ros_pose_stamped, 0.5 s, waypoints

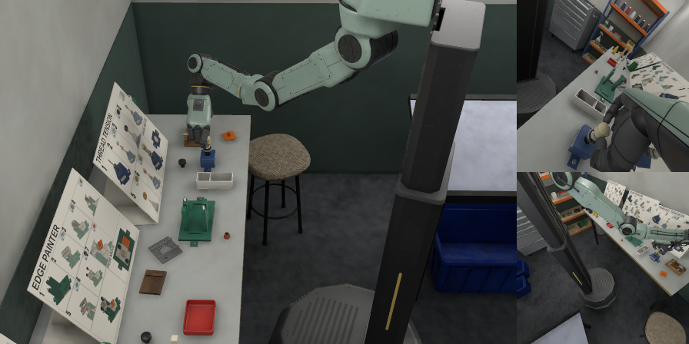R 604 -163 95, 1 0 -100, -27 96 0, 16, tips 22 31 129, 23 81 131, 8 52 89, -14 48 80. Base. Camera -103 1222 1313, 26 -70 -66, -94 -34 -1
pose: {position: {x: 0.6039, y: -0.1630, z: 0.0955}, orientation: {x: -0.136, y: 0.991, z: 0.000, w: 0.006}}
gripper: {position: 0.0160}
thumb: {thumb_x: 0.0216, thumb_y: 0.0313, thumb_z: 0.1287}
index: {index_x: 0.0232, index_y: 0.0807, index_z: 0.1308}
middle: {middle_x: 0.0083, middle_y: 0.0521, middle_z: 0.0890}
ring: {ring_x: -0.0136, ring_y: 0.0482, ring_z: 0.0796}
base: {forward: 0.0000, left: 0.0000, turn_left: 0.000}

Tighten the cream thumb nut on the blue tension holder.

pose: {position: {x: 0.6023, y: -0.1609, z: 0.0970}, orientation: {x: -0.301, y: 0.954, z: -0.001, w: -0.001}}
gripper: {position: 0.0077}
thumb: {thumb_x: 0.0216, thumb_y: 0.0363, thumb_z: 0.1287}
index: {index_x: 0.0242, index_y: 0.0732, index_z: 0.1308}
middle: {middle_x: 0.0083, middle_y: 0.0521, middle_z: 0.0891}
ring: {ring_x: -0.0135, ring_y: 0.0480, ring_z: 0.0795}
base: {forward: 0.0001, left: 0.0000, turn_left: 0.000}
